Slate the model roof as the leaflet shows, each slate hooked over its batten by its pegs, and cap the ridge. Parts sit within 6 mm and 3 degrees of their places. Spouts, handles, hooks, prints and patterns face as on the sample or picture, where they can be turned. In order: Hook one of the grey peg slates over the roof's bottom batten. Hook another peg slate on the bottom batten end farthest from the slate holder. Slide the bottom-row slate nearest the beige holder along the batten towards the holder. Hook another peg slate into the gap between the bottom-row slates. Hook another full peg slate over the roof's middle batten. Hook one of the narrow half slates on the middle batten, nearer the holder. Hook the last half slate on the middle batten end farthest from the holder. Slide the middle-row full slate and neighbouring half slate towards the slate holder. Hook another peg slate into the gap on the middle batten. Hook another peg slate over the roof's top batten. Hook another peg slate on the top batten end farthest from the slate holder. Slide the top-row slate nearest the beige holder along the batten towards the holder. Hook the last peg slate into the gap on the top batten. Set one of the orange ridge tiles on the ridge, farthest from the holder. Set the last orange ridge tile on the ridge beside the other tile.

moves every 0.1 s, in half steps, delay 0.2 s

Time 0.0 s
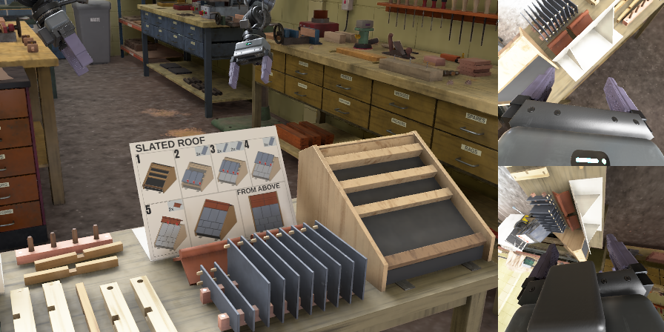C520 R404555582554583487465537586094e293499604 L501575643489574434413525543094e504476749

hold
B501501503
B503503512
B506507523
B509511534
B512514544
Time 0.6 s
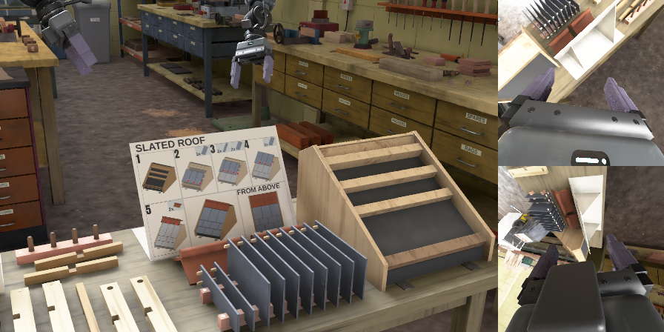C520 R408555582554583488462537585094e295499603 L503575646490574434412525541094e504476750

B514517554
B516519562
B518521568
B519523572
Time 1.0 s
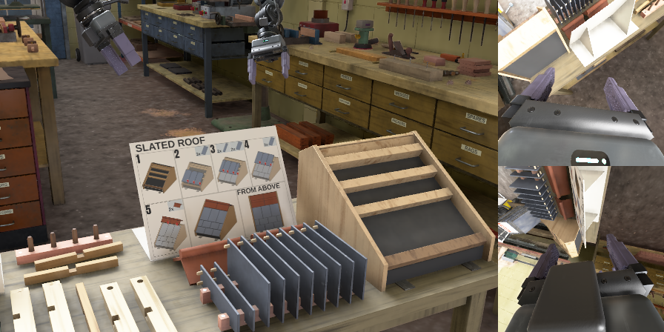C520 R433554587555583496451537579094e316499592 L518575664500574433407525528094e504476766

B519524575
B519525577
B519524576
B519523573
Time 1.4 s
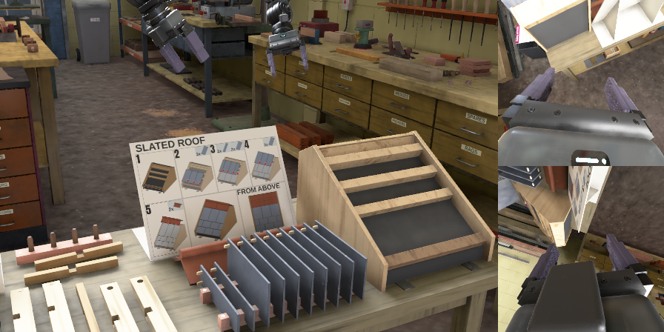C520 R471555602555583508434537566094e354499580 L536575696515574435403525506094e500476791

B518522569
B516520564
B514518557
B512515548
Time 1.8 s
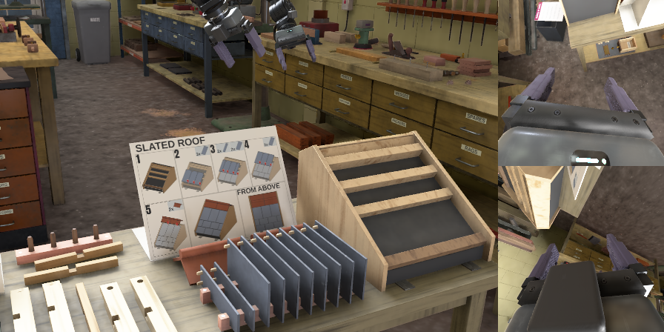C520 R503554624552583520421537549094e395499577 L546575730529574440404525485094e489476815

B510512538
B508508527
B505504516
B502501507
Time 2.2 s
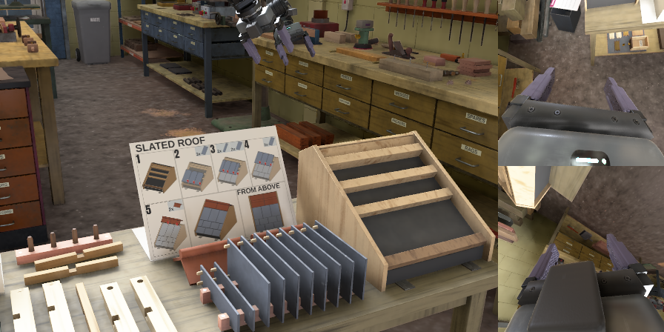C520 R521555641548583527415537538094e422499581 L549575753537574444407525472094e479476830

B503500507
B507500517
B512501530
B517502541
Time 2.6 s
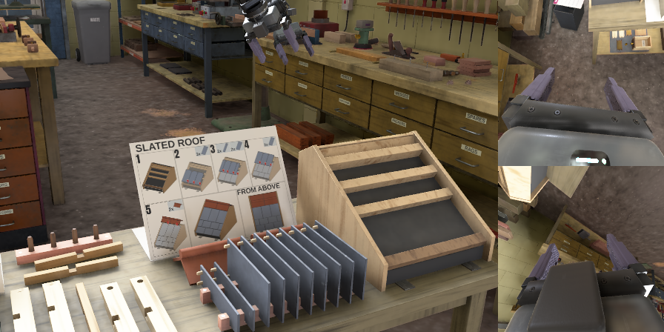C520 R524555645547583529414537535094e429499582 L548575757539574446408525468094e477476833

B521502550
B525502558
B527502565
B529502571
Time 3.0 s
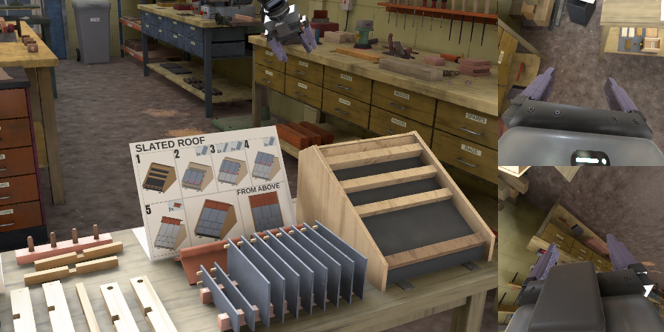C520 R539555658543583535410537523094e450499583 L548575773546574451414525456094e468476838

B531503574
B532503576
B532503576
B531503575
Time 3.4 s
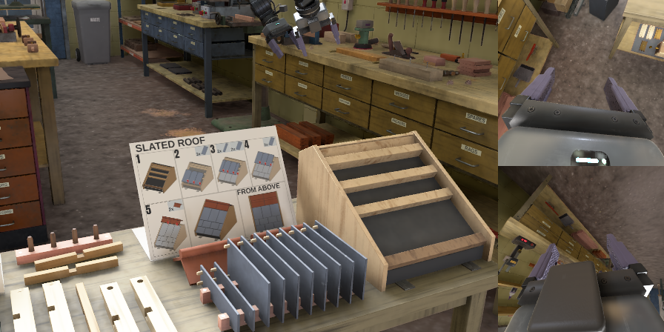C520 R559555684534583543407537503094e488499590 L543575798555574463425525439094e451476843

B530503572
B527502567
B524502559
B522502551
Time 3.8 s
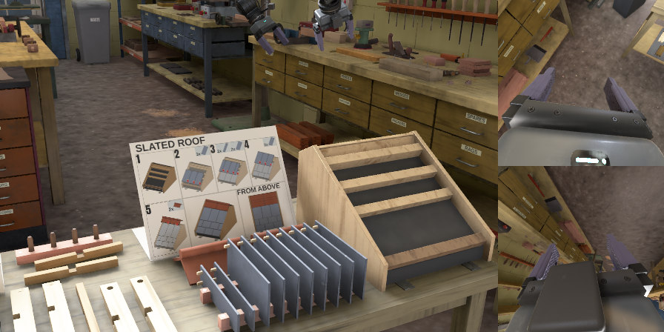C520 R574554715524583550409537482094e526499607 L532575822562574476441525423094e432476845

B518501543
B513501533
B509500522
B504500510
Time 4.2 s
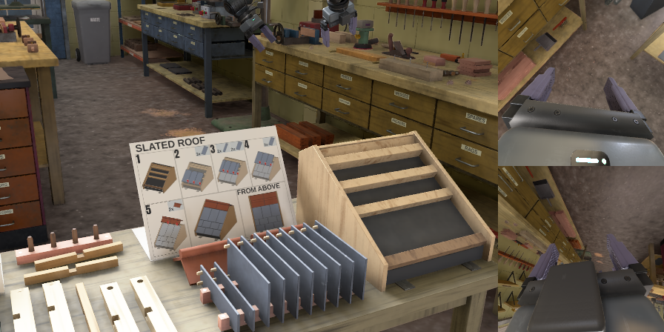C520 R580554736516583553413537468094e550499625 L522575836565574486453525415094e418476844

hold
hold
hold
hold
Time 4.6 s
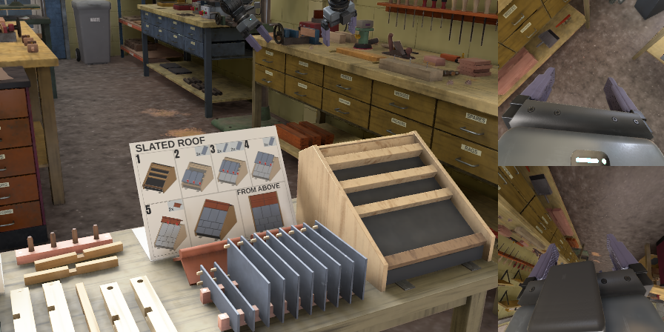C520 R580555740514583553413537466094e556499630 L520575838566574488456525414094e415476843

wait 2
R500500500500502500500
R503498499501506503500
R504496500503510507500
R507496500505514508500
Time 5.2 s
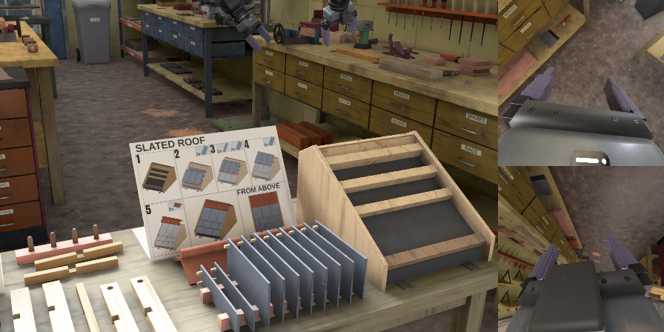C520 R580555740515583553413536467094e555499629 L520575838566574488456525414094e415476843

R509496497505518510500e489510498
R512494496507522512500e488514497
R515492495507528514500e488512497
R516492494508532517500e488512497
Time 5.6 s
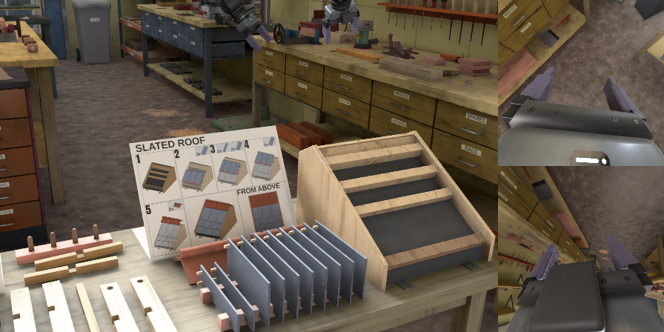C520 R582553740515582554407531479094e554500629 L520575838566574488456525414094e415476843

R520492491509536520500e486514496
R523492486510540521500e482516495
R525492483513544525500e480518494
R526494479513548528500e478518493
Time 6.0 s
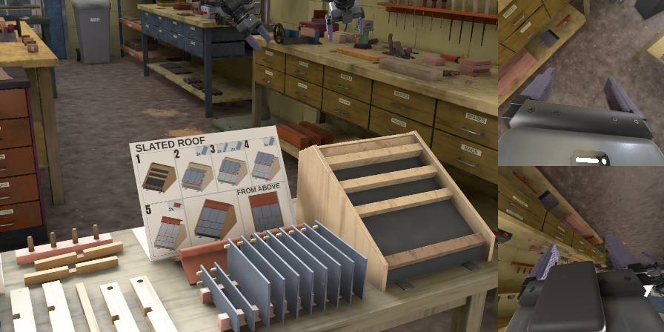C520 R586552738518581556402518506094e552503628 L520575838566574488456525414094e415476843

R529494474515554529500e477518492
R532494468515558531500e475518491
R534498462515560531500e472520492
R535500456517562532500e469520489
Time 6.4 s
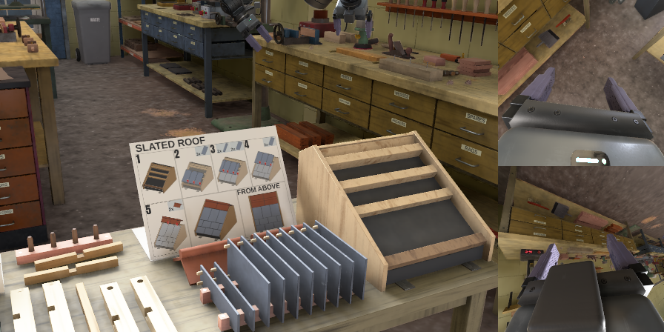C520 R592550733523579556410495544094e547507626 L520575838566574488456525414094e415476843

R534502448519566536500e467520488
R535504439518570538500e465518487
R536508430520572539500e464518486
R533512424521574537500e460518484
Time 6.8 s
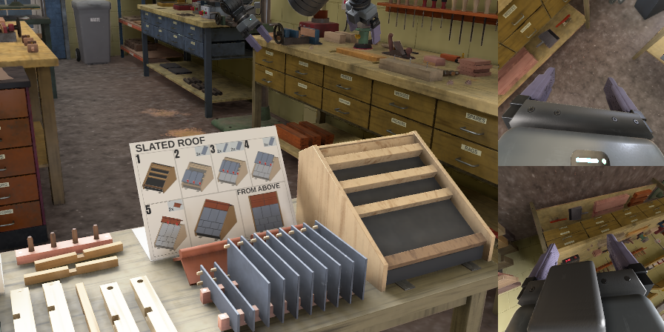C520 R600550722529579554447466578094e540511624 L520575838566574488456525414094e415476843

R529516414521578537500e459518483
R527518406523580538500e456516483
R524520396523582538500e454514482
R518522388523584538500e453510481
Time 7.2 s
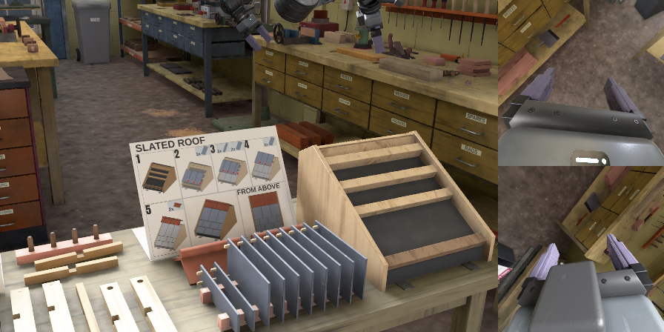C520 R607553704535580549509445583094e531515620 L520575838566574488456525414094e415476843

R512524382522586536500e451510480
R506526376523588534500e451508480
R499526369523590531500e449506479
R491524363521590530500
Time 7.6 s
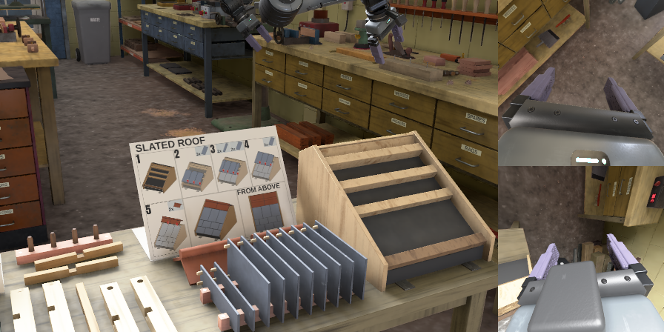C520 R610558679541583538570445546094e521518616 L520575838566574488456525414094e415476843

R481522359522590529500
R475520355520590525500
R466518354519590522500
R459514357519588519500e449492476
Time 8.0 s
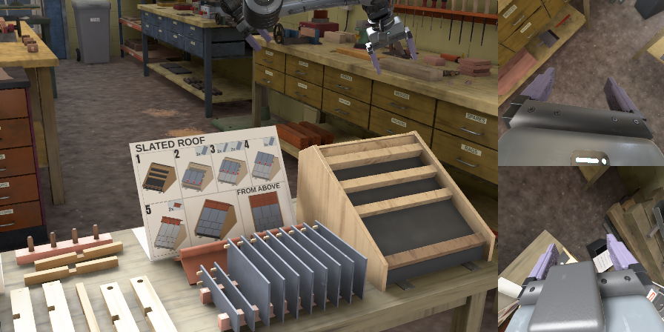C520 R607563648543587524590461479094e509519612 L520575838566574488456525414094e415476843

R453510355516588515500e450488475
R447504357514586511500e449488479
R439500363513584509500e450488482
R436494366510582507500e453486481
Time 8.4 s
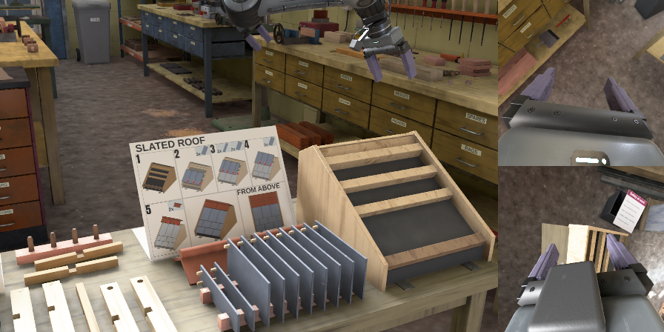C520 R598566615542591507559479422094e497517607 L520575838566574488456525414094e415476843

R433490371509578504500e456484483
R429486378509576501500e456482483
R427482384506572499500e458482485
R429476392504568498500e462482485
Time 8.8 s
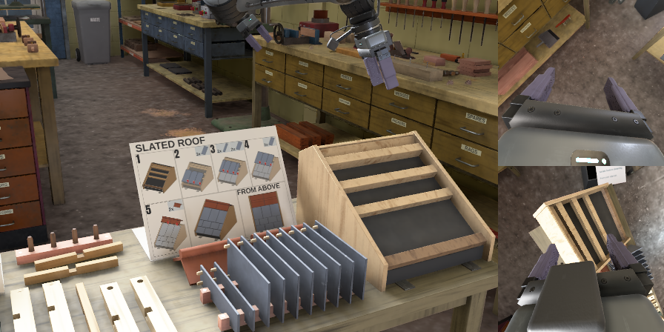C520 R583564586537592490503489401094e486514603 L520575838566574488456525414094e415476843

R433474402502564497500e465480487
R433472409502560494500e467480488
R434470417502556494500e469482489
R439470425500550493500e472482492
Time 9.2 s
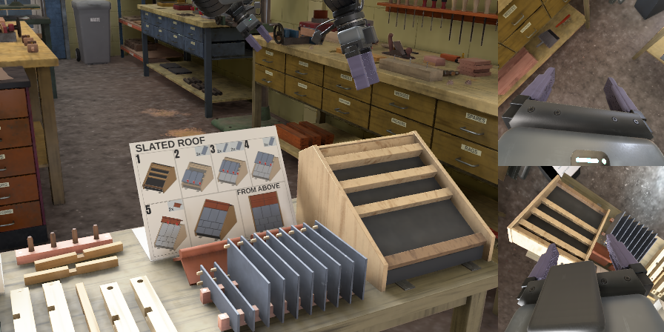C520 R567559563531592476453492412094e478510600 L520575838566574488456525414094e415476843

R445470434497544493500e474482493
R449472443497540493500e478484493
R455474452497534493500e480486494
R461476458499530494500e484488495
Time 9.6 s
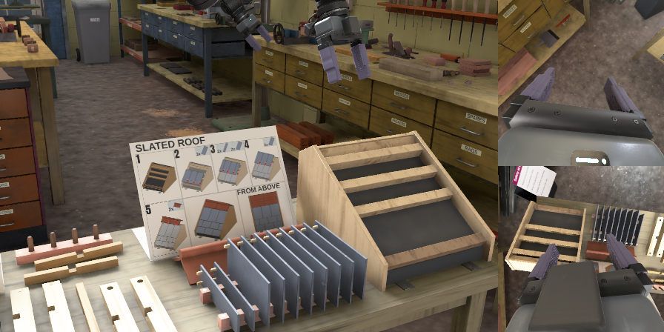C520 R554552547525590465424496435094e471506598 L520575838566574488456525414094e415476843

R467480467499524494500e487490494
R476484475498518496500e488492497
R480488483499514497500e491494499
R489492488499508497500e496496500
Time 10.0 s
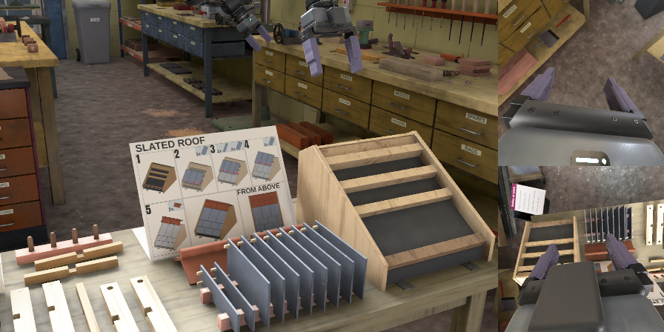C520 R546547538521589459412499453094e467503597 L520575838566574488456525414094e415476843

hold
hold
hold
R500502500 L500504500
R500510500500502500500e500510500 L500510500e500510500
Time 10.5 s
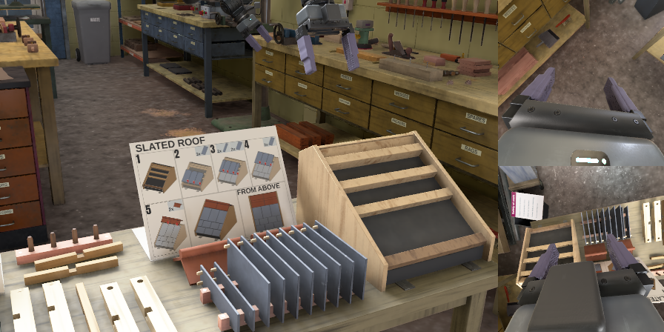C520 R544546536520588458409500458094e466503596 L520575838566574488456525414094e415476843

R500522500e501522498 L500520500e500520500
R500532500e501534498 L500530500e499532502
R500540500e500540500 L500540500e500540500
R500548500e498544503 L500548500e501548498
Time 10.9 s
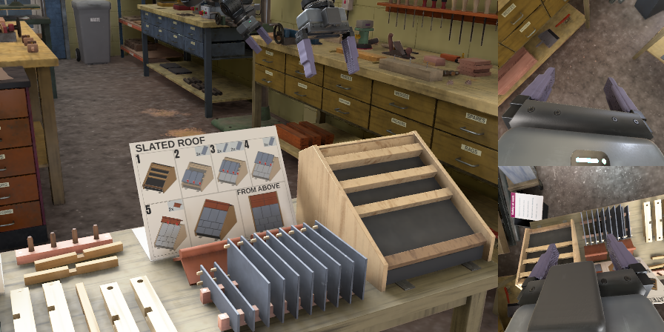C520 R544548536520588457409500458094e466505596 L520578838566574488456525414094e415479843

R500552500e497546505 L500552500e502550497
R500546500e498544503 L500548500e501546498
R500540500e499540502 L500540500e500540500
R500536500e500538500 L500536500e500536500
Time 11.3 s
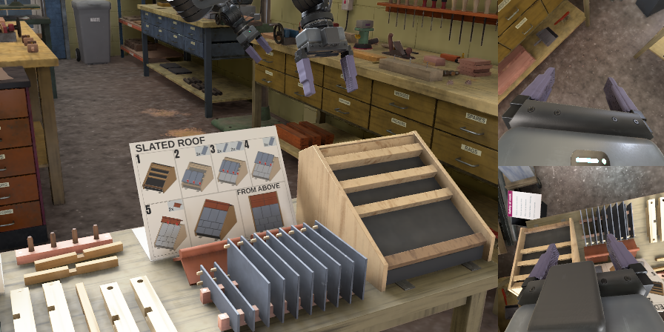C520 R544559536520588457409500458094e466515597 L520588838566574488456525414094e415489843

R500538500e500538500 L499538502e500538500
R500538500e500538500 L499538502e500538500
R500536500e500538500 L500536500e500536500
R500536500e500536500 L500536500e500536500
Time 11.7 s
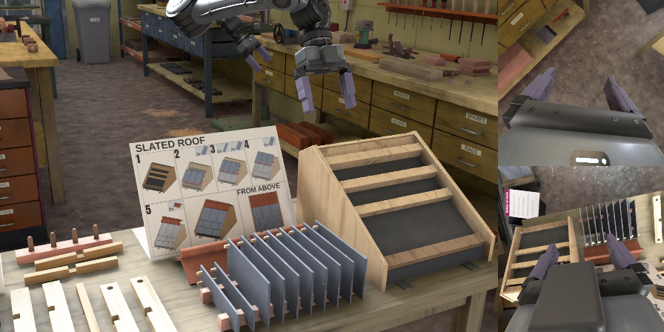C520 R544567536520588457409500458094e466523597 L520597838566574488456525414094e415498843

R500536500e498536499 L500536500e500536500
R500538500e498538499 L500538500e500538500
R500536500e500540500 L500538500e500538500
R500538500e500540500 L500538500e500538500
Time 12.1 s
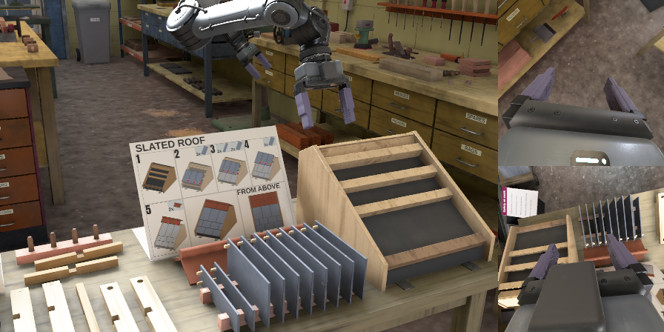C520 R544576536520588457409500458094e466531597 L520605838566574488456525414094e415506843

R500540500e500540500 L500538500e500538500
R500538500e500538500 L500538500e500538500
R500536500e500536500 L500536500e500536500
R500536500e500536500 L500536500e500536500
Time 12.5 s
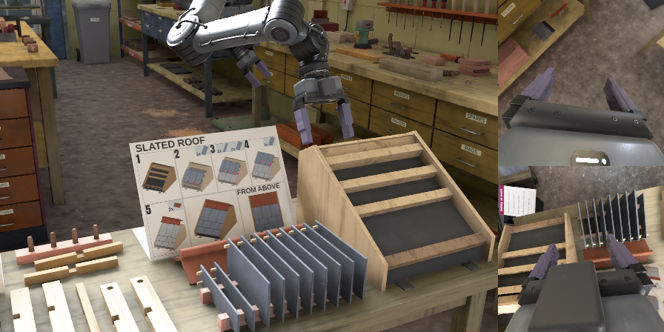C520 R544584536520588457409500458094e466540597 L520614838566574488456525414094e415515843

R500538500e500538500 L500538500e500538500
R500538500e500538500 L500538500e500538500
R500534500e499536497 L500534500e499536502
R500526500e502534494 L500526500e498528503
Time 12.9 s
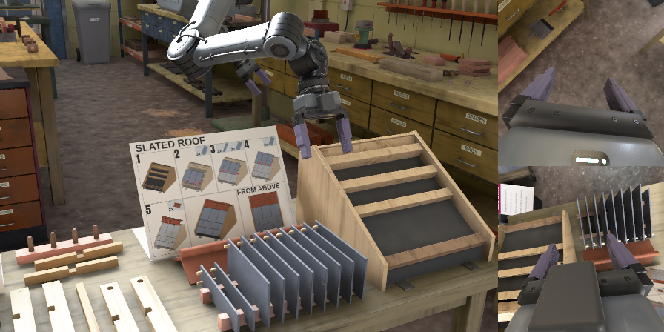C520 R544593536520588457409500458094e466548597 L520622838566574488456525414094e415523843

R500518500e503526495 L500518500e500518504
Le499508502
hold
hold
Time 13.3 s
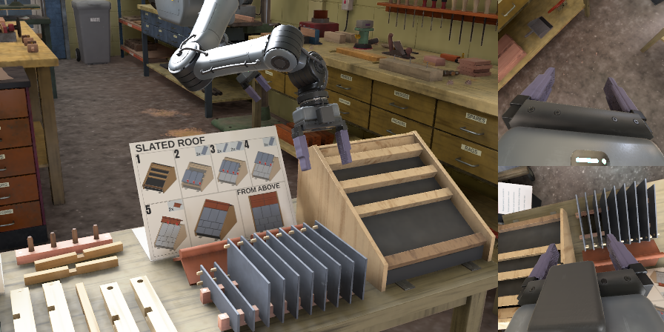C520 R544599536520588457409500458094e466556596 L520628838566574488456525414094e415529843

hold
hold
R502522497500500500460e490496501
R504546491500500500460e486500507
R505562489500498500460e490508512
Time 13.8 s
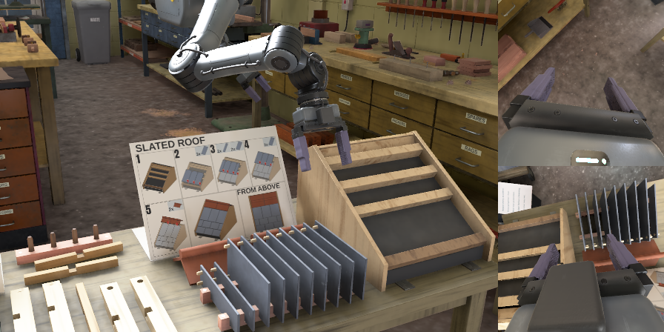C520 R544599536520588457409500458094e466556596 L520628838566574488456525414094e415530843

R507568490e493510515
R508570488e495508511
R506568487498500499460
R506570487498500499460
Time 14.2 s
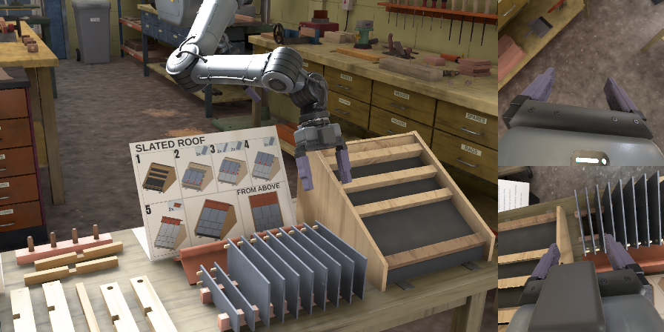C520 R545611534520589458409500458081e464557598 L520628838566574488456525414094e415530843

R505568489500500500464
R504560493
R505550496
R503542499
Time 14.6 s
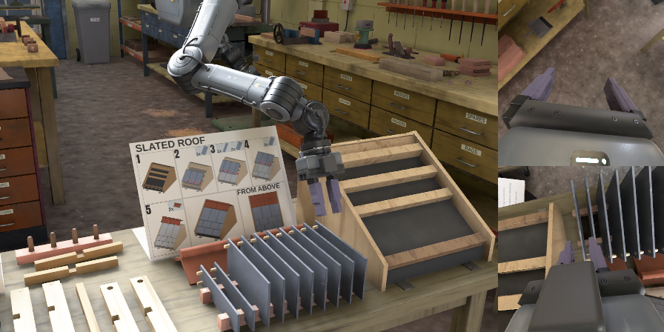C520 R546626531519588458409500458023e465558599 L520628838566574488456525414094e415530843

R500534500
R500518500
R500506500
hold
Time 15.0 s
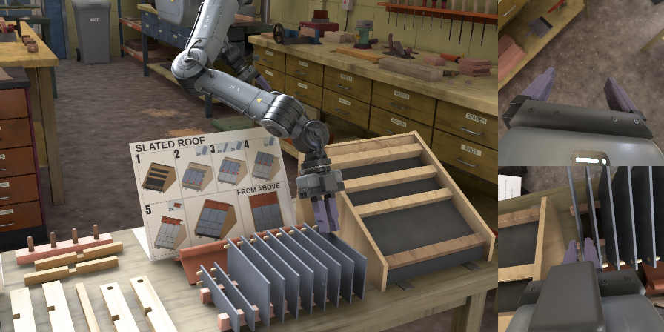C520 R546636530520588458409500458016e467559599 L520628838566574488456525414094e415530843

hold
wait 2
R500498500500500500484
hold
R500500500
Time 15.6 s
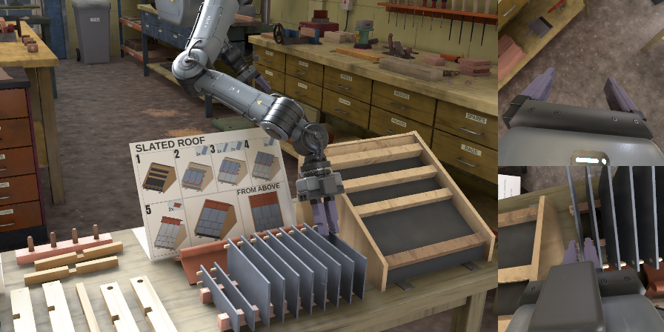C520 R547637530520588458409500458016e467559599 L520628838566574488456525414094e415530843

hold
hold
hold
R500490500
R500468500
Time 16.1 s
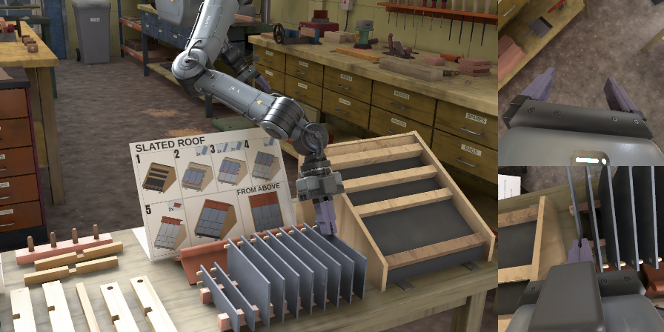C520 R546637530520588458409500458004e467559599 L520628838566574488456525414094e415530843

R501438498e490490493
R502418497e489488491
R502404497e497490491
R503398499e505490489
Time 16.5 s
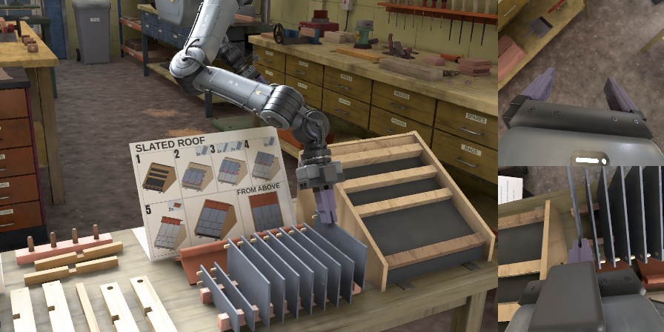C520 R546628531520589458409500458004e466558599 L520628838566574488456525414094e415530843

R503396499e513488484
R504398498499500497500e518480476
R514414497505502492500e517464463
R527438498514504485500e514458459
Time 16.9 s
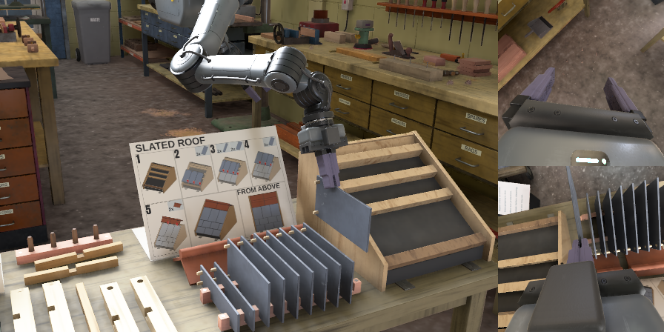C520 R547606531520589458409500458004e467556596 L520628838566574488456525414094e415530843

R536466499522506481500e516464468
R540490500524506477500e513476480
R542506501522506476500e509484487
R542514501522506476500e512496493
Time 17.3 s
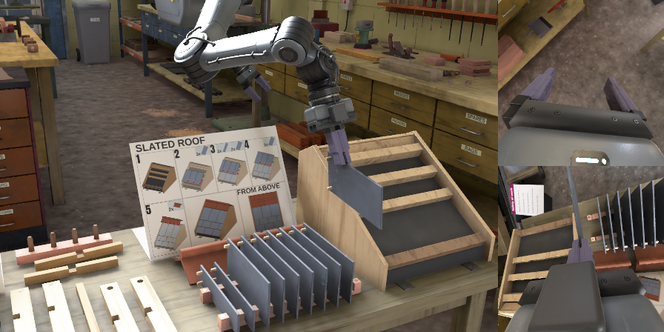C520 R553595530529590469409516462004e471548589 L520628838566574488456525414094e415530843

R543520499522506476500e522508500
R543522499525508476500
R543522499525508476500
R542520498522506476500
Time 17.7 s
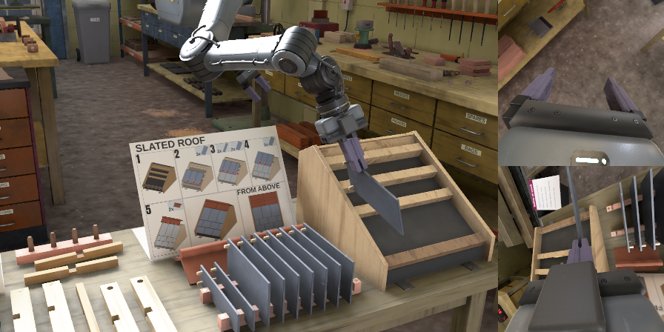C520 R562599531544588484412538471004e474547587 L520628838566574488456525414094e415530843

R542520498522506476500
R540520500524506477500
R537522502524508477500
R534524503524508477500
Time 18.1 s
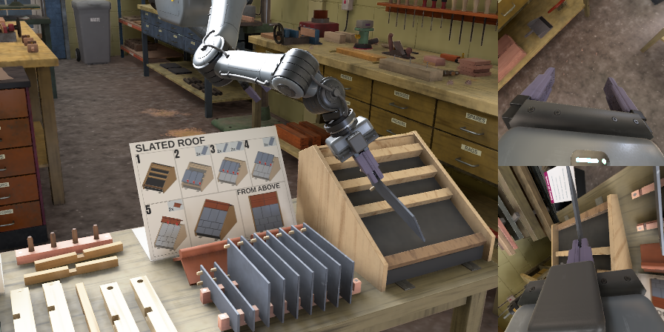C520 R571604531559581498420558485004e482550587 L520628838566574488456525414094e415530843

R528530508524508477500
R522534514524510477500
R510540521526512479500
R502546527525512480500
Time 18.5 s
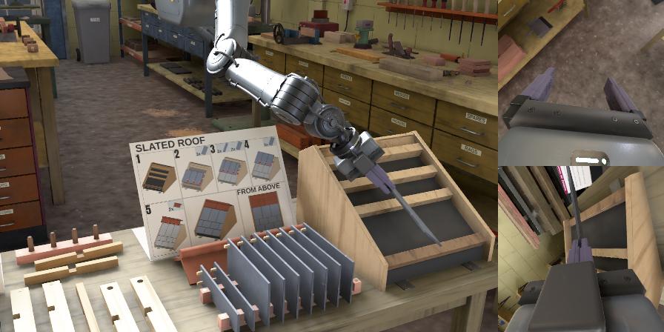C520 R579610532572569508431572502004e490552587 L520629838566574488456525414094e415530843

R497544527521512482500
R496536524519510486500
R497522515513506491500
R500508504505502496500
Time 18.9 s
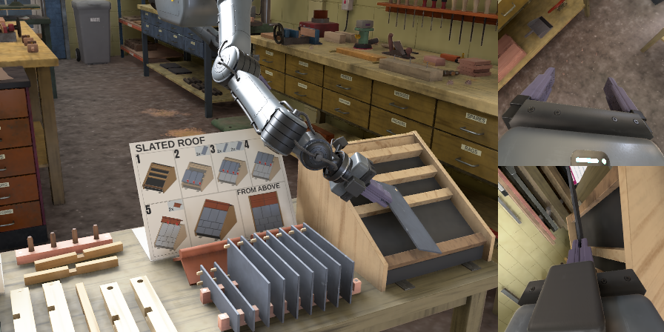C520 R579620538582556512442579521004e493556591 L520628838566574488456525414094e415530843

hold
hold
hold
R500498500499500497500
R500500500499500497508
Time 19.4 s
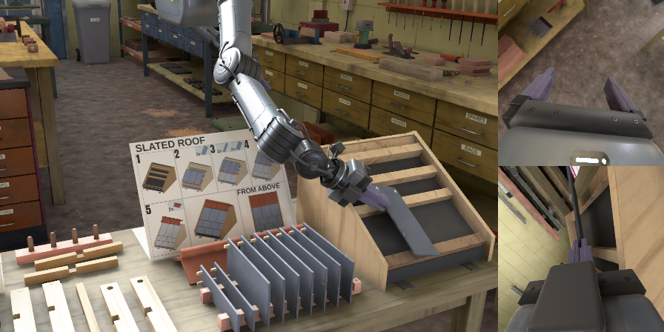C520 R579622539583554513445579525004e494557592 L520628838566574488456525414094e415530843

R500508504
R498518511499500502500
R492524512495494508500
R488526511492488516500
